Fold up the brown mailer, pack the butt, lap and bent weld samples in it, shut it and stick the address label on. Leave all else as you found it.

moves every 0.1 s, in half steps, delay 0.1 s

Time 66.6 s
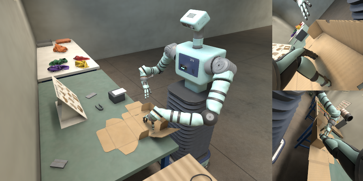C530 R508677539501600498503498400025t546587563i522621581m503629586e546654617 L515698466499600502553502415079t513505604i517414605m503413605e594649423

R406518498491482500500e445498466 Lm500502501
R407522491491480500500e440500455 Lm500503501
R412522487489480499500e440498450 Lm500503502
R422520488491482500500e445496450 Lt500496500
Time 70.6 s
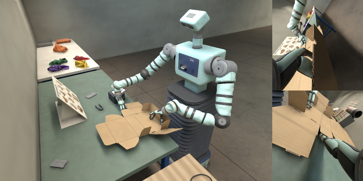C530 R461702519500600500524500403025t546587563i523621581m503629586e514650578 L529698476479597489578510438074t512506605i517421607m503416605e618661429

Ri500501498 Lt501496501
Lt501497501i501497499m500500501
Li500496499m500499500
Ri501500500 Lt501498501
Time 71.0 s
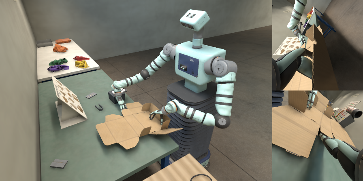C530 R461702519500600500524500403025t546587563i523621580m503629586e514650578 L529698476479597489578510438075t512506605i517420607m503417606e618661429

L501502498500500500500t501496501i500497499
L499502497503500495500i500499499m500501500
L497502496509500482500m500501500
R501494498498498499500 L496502495514500474500i500498499
